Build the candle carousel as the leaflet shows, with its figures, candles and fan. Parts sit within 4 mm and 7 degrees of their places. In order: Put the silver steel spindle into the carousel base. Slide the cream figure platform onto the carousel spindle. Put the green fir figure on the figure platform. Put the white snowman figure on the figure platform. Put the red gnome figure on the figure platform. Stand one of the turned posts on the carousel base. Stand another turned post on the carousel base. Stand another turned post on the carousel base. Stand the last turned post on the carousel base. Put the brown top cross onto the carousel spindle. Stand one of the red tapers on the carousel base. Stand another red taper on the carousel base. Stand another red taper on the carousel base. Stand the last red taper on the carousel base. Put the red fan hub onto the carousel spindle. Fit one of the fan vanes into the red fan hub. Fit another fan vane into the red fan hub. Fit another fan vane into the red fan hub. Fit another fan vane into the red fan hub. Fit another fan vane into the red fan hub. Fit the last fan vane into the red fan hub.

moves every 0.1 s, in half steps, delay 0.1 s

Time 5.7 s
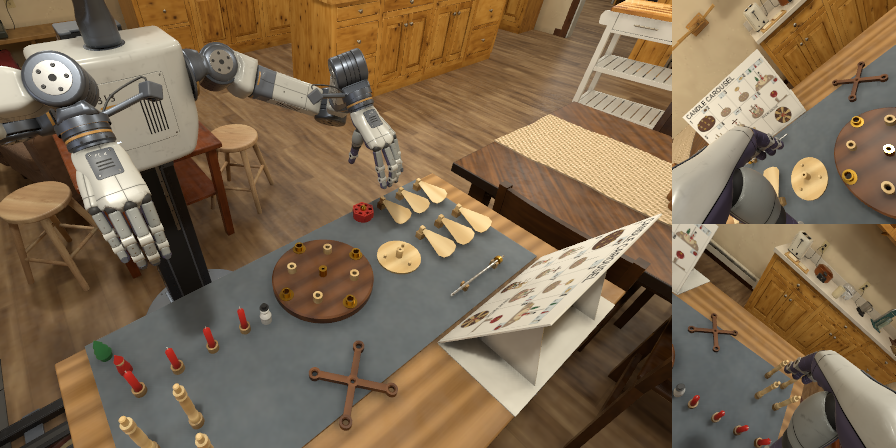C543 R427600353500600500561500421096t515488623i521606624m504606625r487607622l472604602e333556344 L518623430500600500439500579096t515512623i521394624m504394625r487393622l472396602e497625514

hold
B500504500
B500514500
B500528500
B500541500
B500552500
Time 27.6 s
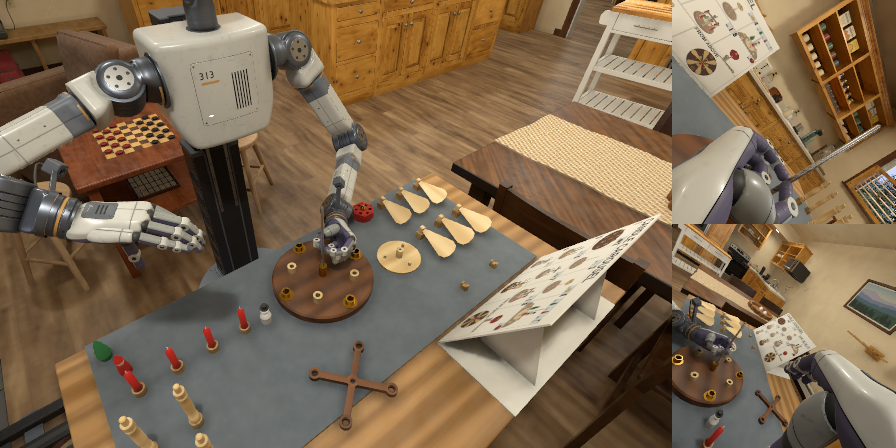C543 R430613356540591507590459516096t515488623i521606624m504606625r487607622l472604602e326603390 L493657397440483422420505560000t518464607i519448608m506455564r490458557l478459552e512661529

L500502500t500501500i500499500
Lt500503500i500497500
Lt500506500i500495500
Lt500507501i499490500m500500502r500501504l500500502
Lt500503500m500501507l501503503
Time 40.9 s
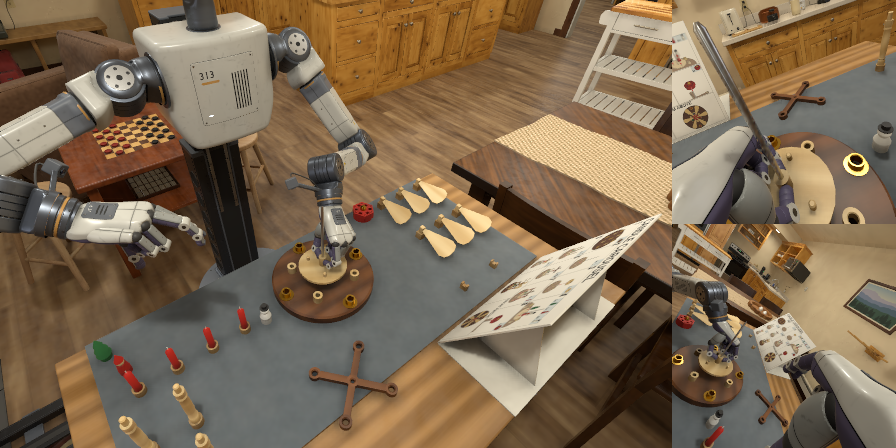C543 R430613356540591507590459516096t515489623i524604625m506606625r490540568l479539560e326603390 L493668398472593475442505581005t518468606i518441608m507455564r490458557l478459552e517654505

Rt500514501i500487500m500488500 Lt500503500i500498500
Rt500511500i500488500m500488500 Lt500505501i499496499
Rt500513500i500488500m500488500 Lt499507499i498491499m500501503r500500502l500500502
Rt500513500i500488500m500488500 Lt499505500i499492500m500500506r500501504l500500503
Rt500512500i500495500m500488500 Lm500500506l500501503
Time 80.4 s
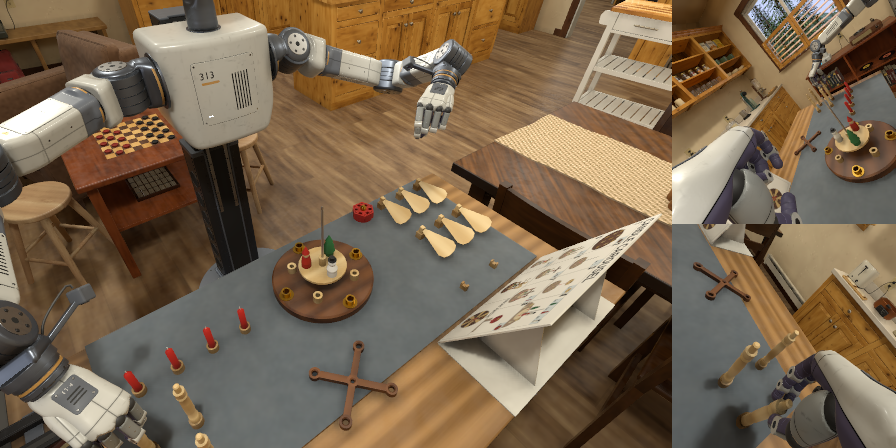C543 R422651302500600500593500463014t515531625i524559626m506560626r490540566l479539559e353590375 L549613449483591463537541583018t517476607i517430608m507456574r490460566l479461559e543616553

hold
Rt501508498i500495499m500499499
Rt501513497i499493499m500498498r500500497l500501498
Rt501511498i499494499m500499499l501500497
R500498500t501510498i498494498m500497498r500500497l501501497
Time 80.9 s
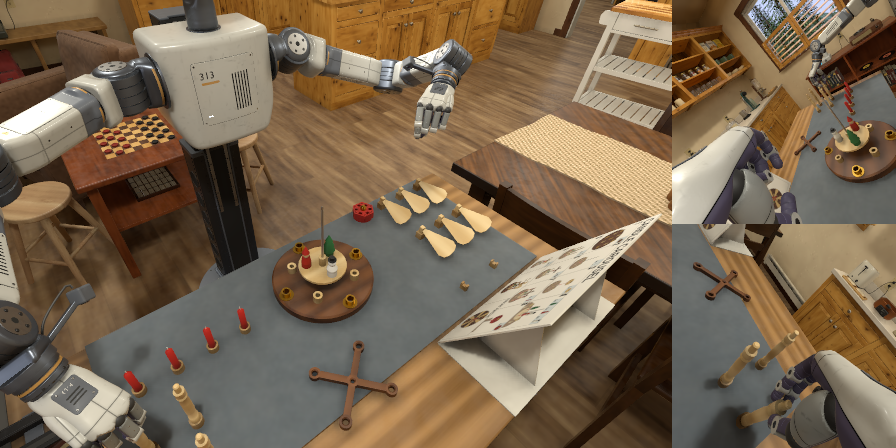C543 R422651302500600500593500463011t515531624i524558626m506557626r490540565l479539559e353590375 L549613449483591463537541583018t517476607i517430608m507456574r490460566l479461559e543616553

R500486500r500500497l501501498
R500472500r500500497l500500498
R500464500i499493498r500500497l500500498
R500464500
R500478500r500501497l500501498
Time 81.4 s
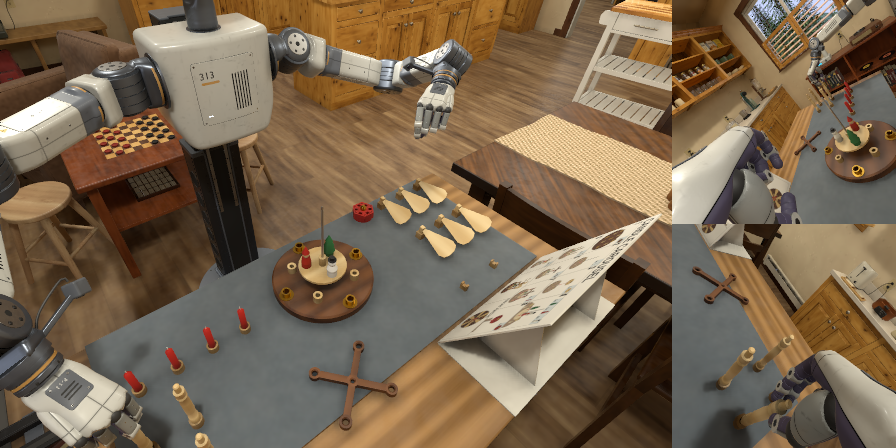C543 R422647302500600500593500463011t515532625i524558626m507557625r490540561l479540555e353588375 L549613449483591463537541583018t517476607i517430608m507456574r490460566l479461559e543616553

hold
hold
R506478509r500501499l500501498e495480503
R515454522
R523428534t502510497i498493497r500501499
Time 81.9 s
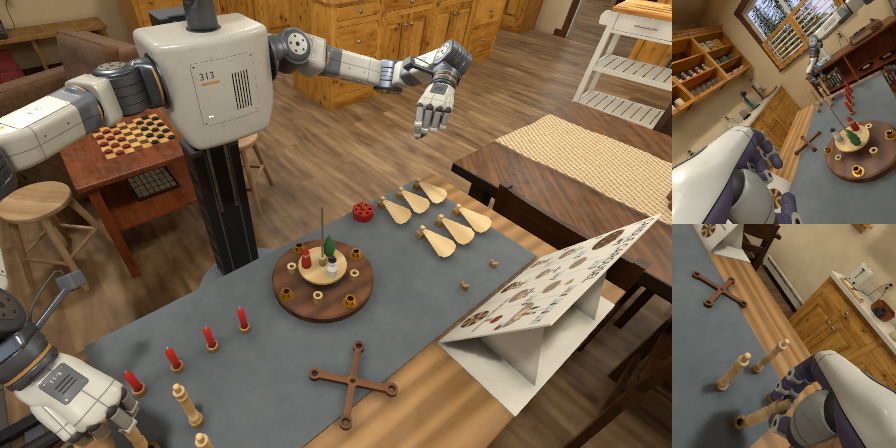C543 R422642303500600500593500463011t515532625i524557626m507557625r490541558l478541552e352586376 L549613448483591463537541584018t517476607i517430608m507456574r490460566l479461559e543616553

R527416543502500500500r500501499
R530406545
R528406545
R528404547e495460507
R530406549e501458506
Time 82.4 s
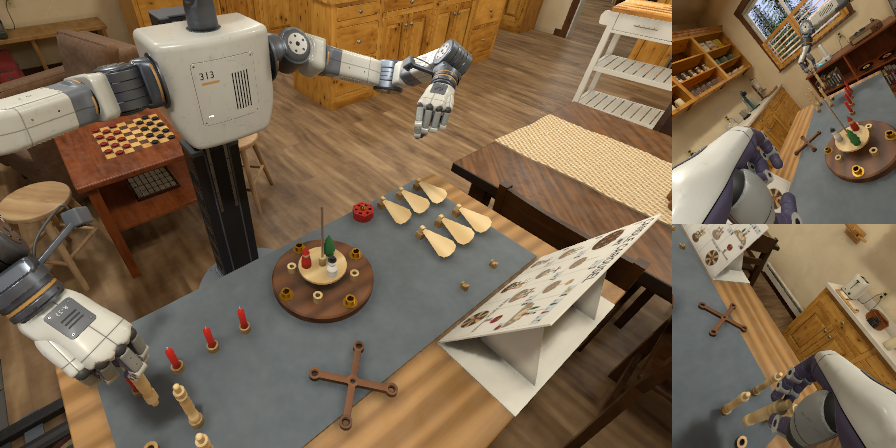C543 R429621313500600500593500463011t515532625i524557626m507557625r490542557l478541551e348578378 L549613449483591463537541583018t517476607i517430608m507456574r490460566l479461559e543616553

R536412554502500500500e505462505
R539422561
R545440570t502509498m500498500
R551458581
R557478588502500502500t502510497i498492497m499497499e507478505
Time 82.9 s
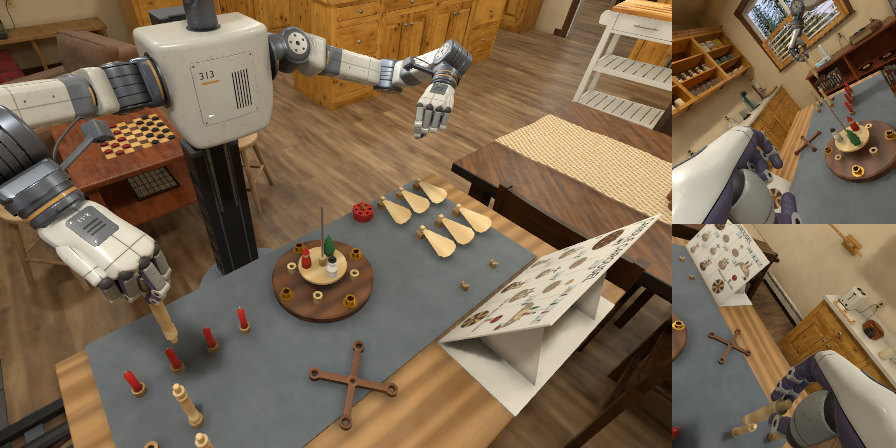C543 R439599329501600501593500462011t515532625i524557626m507557625r490542557l478541551e349569379 L549613449483591463537541583018t517476607i517430608m507456574r490460566l479461559e542616553

R557492590t503512496e513480502
R557500590502500500500t503513496i498491497m500496498r499501499e516480501
R559502590e520480500
R557500590t502510497i498492497m500497499e528478498
R558500594502500500500t502509498m500498499e535474499
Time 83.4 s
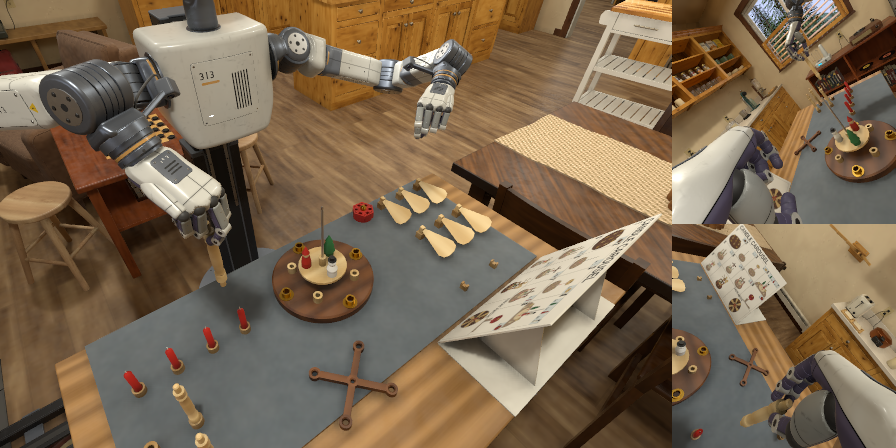C543 R454596352500600502593500462010t515532624i524558626m506557625r490543556l478542551e352563380 L549613449483591463537541584018t517476607i517430608m507456574r490460566l479461559e543616553

R558498592e541472500
R560500592e547470501
R559500590i499493498e553470501
R557502590502500500500e558470503
R557512590e560472504
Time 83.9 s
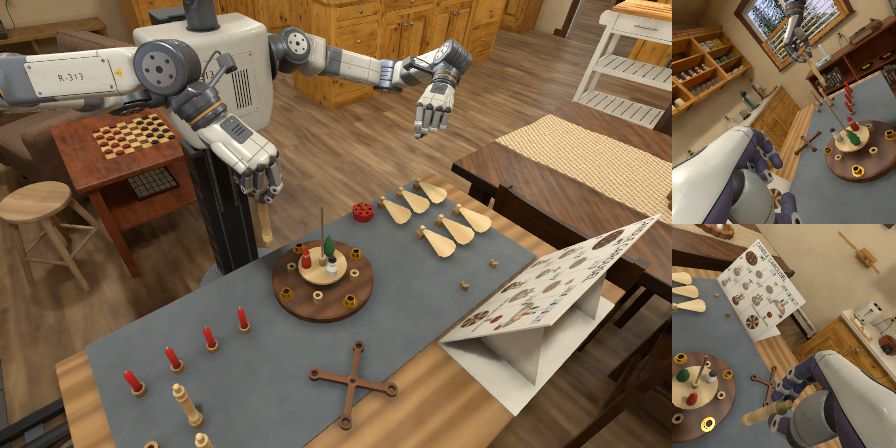C543 R469596376500600502593501462011t515532625i524557626m506557625r490543556l478542551e364556380 L549613449483591463537541584018t517476607i517430608m507456574r490460566l479461559e543616553

R555524589e564476505
R551542581502500500500e564486505
R546560574e566496503
R539576563e566506501
R536582558e563512499
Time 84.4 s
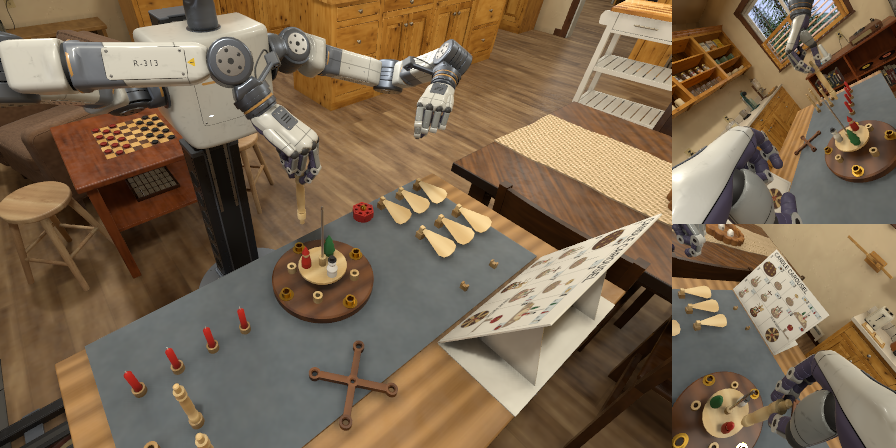C543 R483605399500600503593501462011t515532625i524558626m506557625r490543556l478542551e381551381 L549613449483591463537541584018t517476607i517430608m507456574r490460566l479461559e543616553

R534588554e567520501
R534588554e570524502
R533584550502500500500
R530578545
R518570529
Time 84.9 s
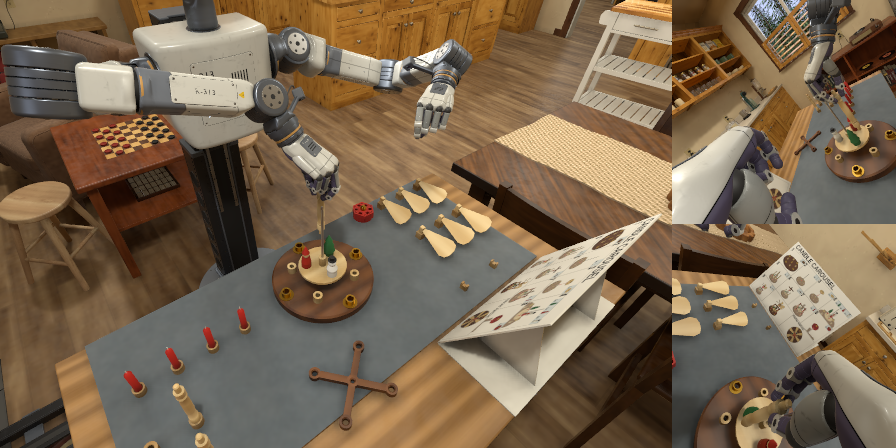C543 R492627413500600504593501462011t515532625i524558626m506557625r490543556l478542551e399556381 L549613449483591463537541584018t517476607i517430608m507456574r490460566l479461559e543616553

R509554513
R503530504
hold
R498502500
hold
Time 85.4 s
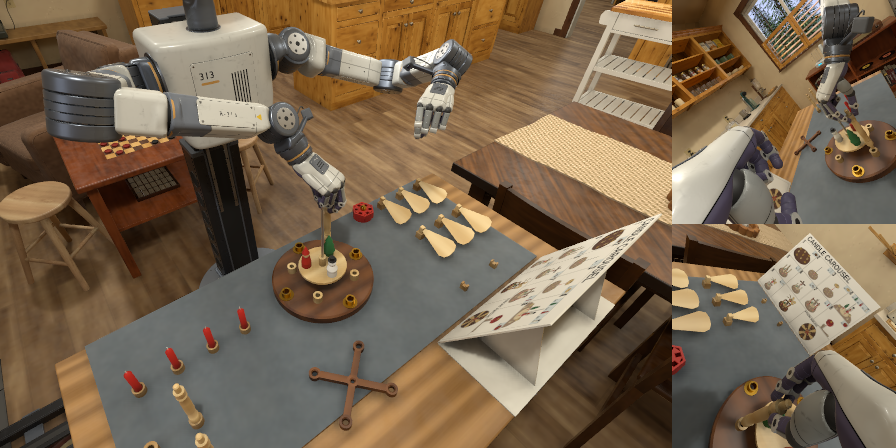C543 R495639417500600504593501462011t515532625i524558626m506557625r490543556l478542551e406563381 L549613449483591463537541584018t517476607i517430608m507456574r490460566l479461559e543616553

hold
R500502500496500499500
R500506500494500499500e507492505
R500508500
R502508500t501509498i498492497m500499500
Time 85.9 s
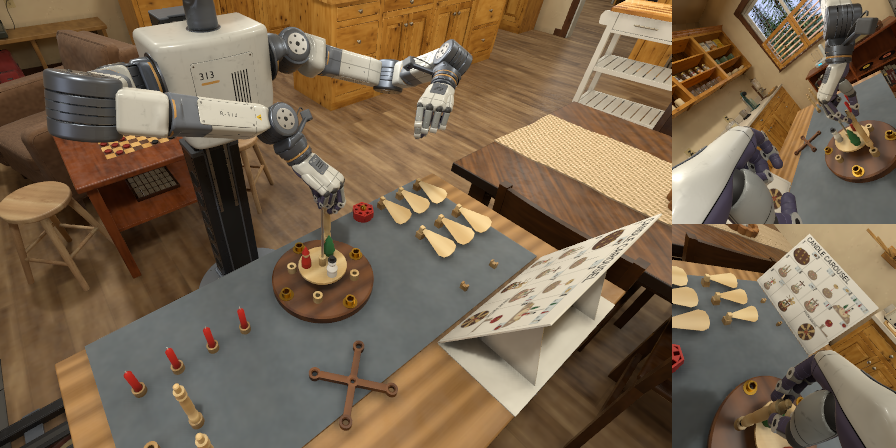C543 R495640417501600502593500462011t515532625i524558626m506557625r490543556l478542551e407562381 L549613449483591463537541584018t517476607i517430608m507456574r490460566l479461559e543616553

R500514500
R500520500
R500524500
R500524500
R500516500
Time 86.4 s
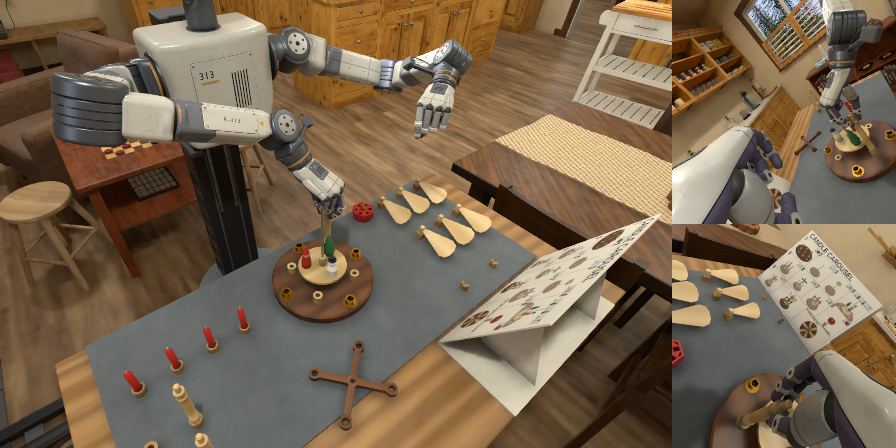C543 R495644417501600502593500462011t514532625i524557626m507558626r490543556l478542551e408565381 L549613449483591463537541584018t517476607i517430608m507456574r490460566l479461559e543616553

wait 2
Rt502507498i499495498
Rt501502500i500498500m500499500
Rt500499500i500501500m500501500
Rt500497500i500503500m500503500
Rt500495500i500505500m500506500
Rt500490499i501513499m500513499r500498503l500499504
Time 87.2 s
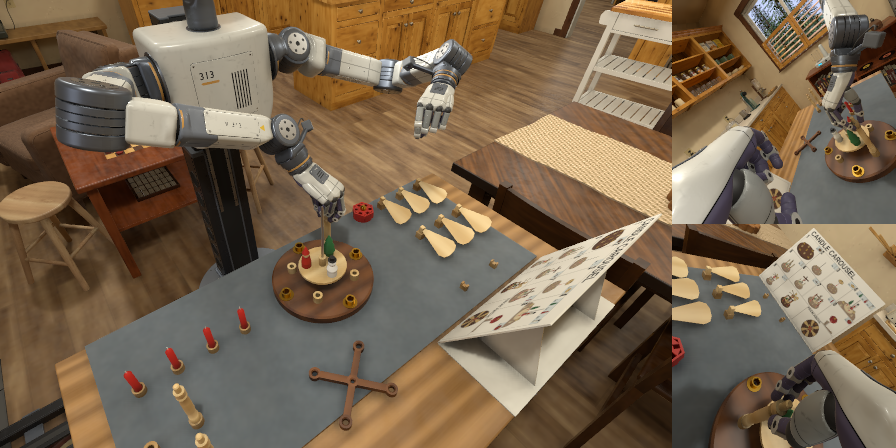C543 R495646417501600502593500462014t514530625i524559626m507559626r490543556l478542551e409566381 L549613449483591463537541583018t517476607i517430608m507456574r490460566l479461559e543616553

Rt500495499i499510499m500509499r500499503l500499503
Ri499506500r500498507l501498506
Ri499501500r500500504l501499503
Rr500500503l500500503
R500496500r500500502l500500502
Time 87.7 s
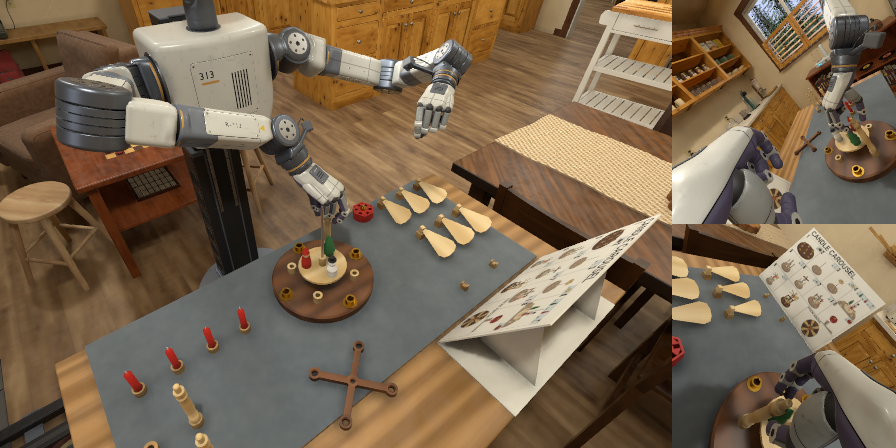C543 R495646417501600502593500462031t515524624i524570625m507570625r490541562l478539556e409566381 L549613449483591463537541583018t517476607i517430608m507456574r490460566l479461559e543616553

R500474498l501499502
R500448498r500500502l501499502e485462507
R498422498r500500502e478448511
R493408495e469444510
R480416482500502500500r500499501
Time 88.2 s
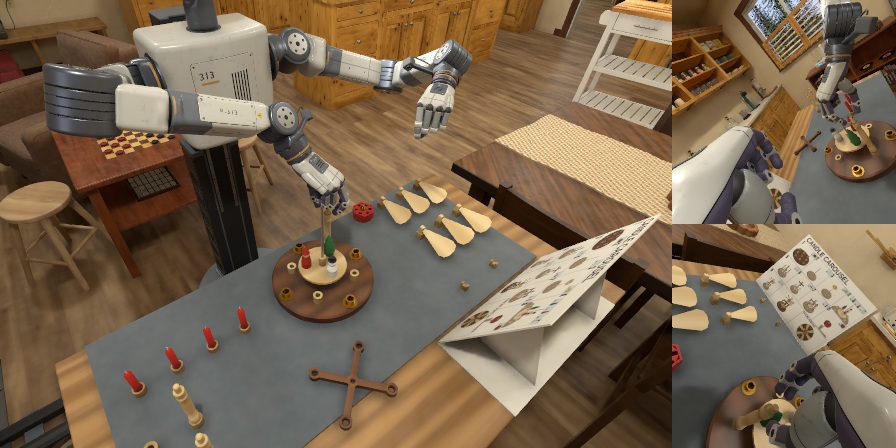C543 R495636417501600502593500462031t515524624i523569625m507570625r490541565l479539559e406560382 L549613449483591463537541583018t517476607i517430608m507456574r490460566l479461559e543616553

R465436466500504500500
R446454446500508500500
R433462432500510500500
R424466426500510502500e396494491
R422466426500510502500e395498497
